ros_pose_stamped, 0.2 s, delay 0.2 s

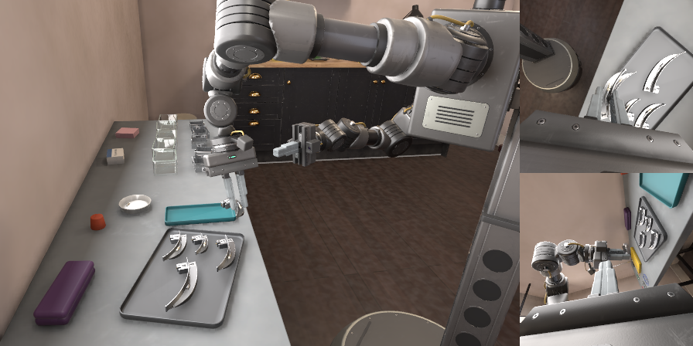R 424 249 192, 26 96 -2, -10 1 -99, 0. L 405 449 134, -35 14 -93, 58 81 -10, 15. Camera -44 1054 553, 50 -76 -41, -83 -56 3
right_pose: {position: {x: 0.4240, y: 0.2491, z: 0.1915}, orientation: {x: -0.701, y: 0.131, z: -0.057, w: 0.699}}
right_gripper: {position: 0.0000}
left_pose: {position: {x: 0.4052, y: 0.4491, z: 0.1337}, orientation: {x: -0.307, y: -0.932, z: -0.010, w: 0.192}}
left_gripper: {position: 0.0148}

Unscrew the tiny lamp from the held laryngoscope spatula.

right_pose: {position: {x: 0.4263, y: 0.2554, z: 0.1824}, orientation: {x: -0.650, y: 0.119, z: -0.059, w: 0.749}}
left_pose: {position: {x: 0.4460, y: 0.3452, z: 0.1560}, orientation: {x: -0.181, y: -0.941, z: 0.177, w: 0.224}}
left_gripper: {position: 0.0000}
